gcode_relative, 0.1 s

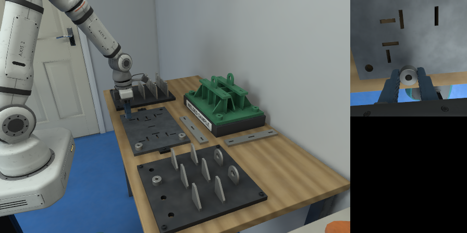R 394 228 49, 1 -1 -100, 14 -99 1, 27. Base. Camera 407 -709 527, 17 86 -48, 98 -22 -3

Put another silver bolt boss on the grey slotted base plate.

G91 G1 X-3.2 Y17.7 Z-3.2 A0.0 B0.0 C0.0 S0.0
